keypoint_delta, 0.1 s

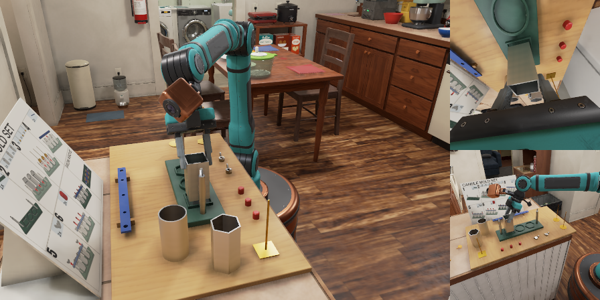R -69 400 731, 14 86 -49, 96 0 28, 50. Base. Camera 537, 0 45 89, 100 1 0

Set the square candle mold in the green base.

R501503500508499502493499498 B500500500
